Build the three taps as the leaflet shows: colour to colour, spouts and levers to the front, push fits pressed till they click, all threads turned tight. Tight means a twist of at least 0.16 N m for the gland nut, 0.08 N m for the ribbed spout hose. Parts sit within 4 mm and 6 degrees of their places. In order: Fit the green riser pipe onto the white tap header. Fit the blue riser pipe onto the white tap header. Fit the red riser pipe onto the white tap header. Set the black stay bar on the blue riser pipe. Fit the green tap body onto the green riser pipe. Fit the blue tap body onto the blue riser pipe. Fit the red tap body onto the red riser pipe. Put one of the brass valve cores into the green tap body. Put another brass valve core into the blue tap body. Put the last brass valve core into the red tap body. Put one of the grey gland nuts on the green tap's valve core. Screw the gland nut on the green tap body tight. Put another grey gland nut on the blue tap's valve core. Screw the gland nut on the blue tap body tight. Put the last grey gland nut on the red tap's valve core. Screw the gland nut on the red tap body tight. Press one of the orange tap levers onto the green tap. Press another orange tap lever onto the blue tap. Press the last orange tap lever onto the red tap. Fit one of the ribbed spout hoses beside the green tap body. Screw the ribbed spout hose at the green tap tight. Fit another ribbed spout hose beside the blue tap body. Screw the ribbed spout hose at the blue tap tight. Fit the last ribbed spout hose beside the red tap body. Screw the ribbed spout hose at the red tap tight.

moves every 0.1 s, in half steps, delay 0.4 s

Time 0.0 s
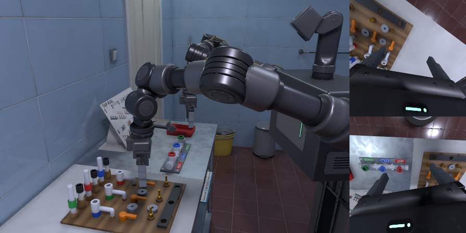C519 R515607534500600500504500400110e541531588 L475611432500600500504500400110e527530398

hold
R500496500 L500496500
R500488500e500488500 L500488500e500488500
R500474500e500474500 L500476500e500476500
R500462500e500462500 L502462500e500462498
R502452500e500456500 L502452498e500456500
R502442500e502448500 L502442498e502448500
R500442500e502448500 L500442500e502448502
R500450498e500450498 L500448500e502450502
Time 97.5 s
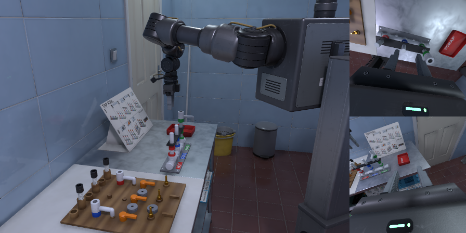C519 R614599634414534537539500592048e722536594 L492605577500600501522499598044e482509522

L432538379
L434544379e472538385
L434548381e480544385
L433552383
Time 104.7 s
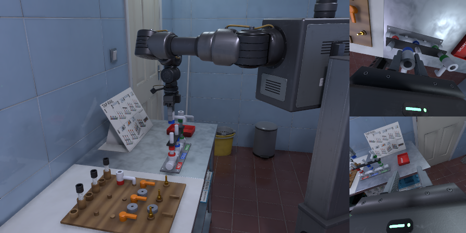C519 R614599634414535537539500592048e722536594 L495616568500600499523501597031e475523514

L503504503
hold
hold
hold
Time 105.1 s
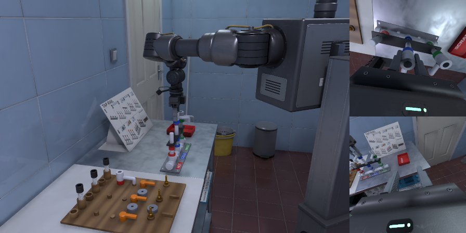C519 R614599634414535537539500592048e722536594 L500620577500600500523500597031e482526524

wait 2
L498502500500498500500
L498506500
L498510500
L500512500
L500512500
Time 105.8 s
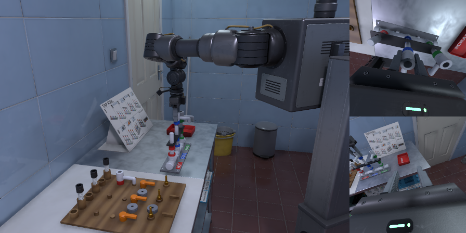C519 R614599634414535537539500592048e722536594 L500620577500600500523500597031e482526524

L500512500
L500512500
L500512500
L500512498
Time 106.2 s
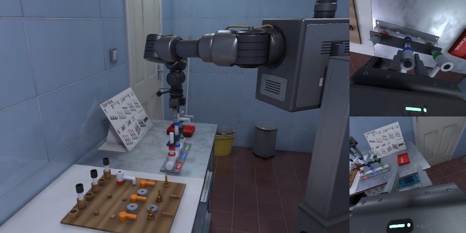C519 R614599634414535537539500592048e722536594 L500622577500600500522500598031e482528524

L500512498
L500512500
L500512500
L500512500
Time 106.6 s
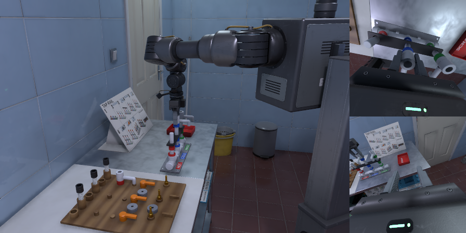C519 R614599634414535537539500592048e722536594 L500624577500600500522500598031e483529525

L500514500
L500518500
L500524500500500500500
L498528500
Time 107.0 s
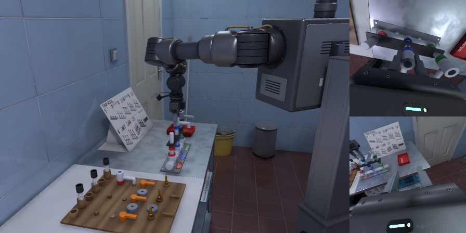C519 R614599634414535537539500592048e722536594 L500627577500600500522500598031e483531525

L498534500
L498536500
L495504503
L498504502
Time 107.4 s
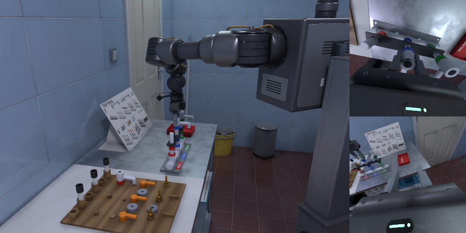C519 R615599633414534537539500592048e722536594 L500627577500600501522500598031e483531525

hold
hold
L498504502
hold
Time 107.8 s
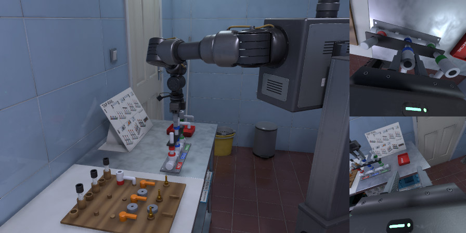C519 R615599633413534537539500592048e722537594 L500627576500600500522500598031e483531525

hold
L500504500
hold
L500502500
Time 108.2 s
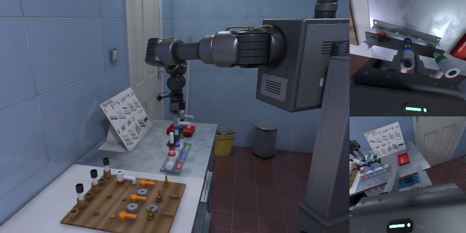C519 R614599633414534537539500592048e722536594 L500627577500600500522500598031e483531525

L498498500
hold
hold
hold
L500496500
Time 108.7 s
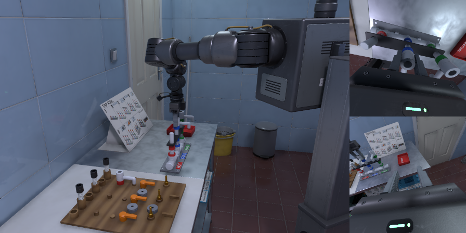C519 R614599633414534537539500592048e722536594 L500627577500600500522500598031e483531525

hold
L500494500
hold
hold
hold
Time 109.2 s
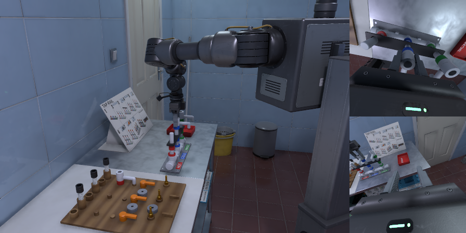C519 R614599634414535537539500592048e722536594 L500627577500600500522500598031e483531525

hold
L500498498
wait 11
L500500500500500500513
hold
hold
hold
L500498500
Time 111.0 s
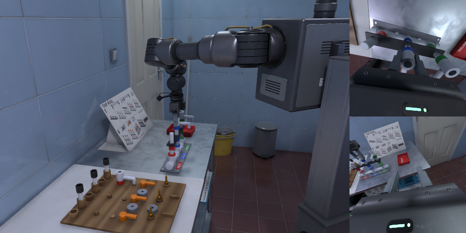C519 R614599634414535537539500592048e722536594 L500627576500600500522500598031e483531524

L500486500
L500468500
L500450500
L498436498e492446498
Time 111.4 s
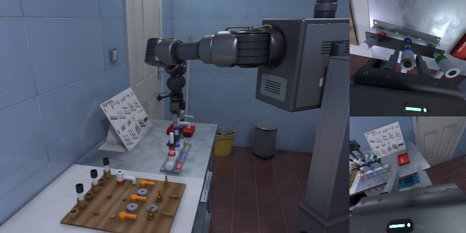C519 R614599633414534537539500592048e722536594 L500627576500600500522500598044e483531525

L490430488e486436487
L478432477e480450471
L462446459e465472452
L447464443
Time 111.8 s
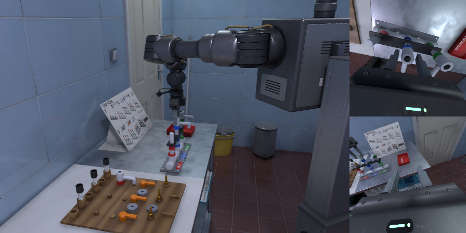C519 R614599634414535537539500592048e722536594 L500620577500600501522499598044e482528524

L430486427
L421516413500502500500
L416534408
R500500500 L414542408
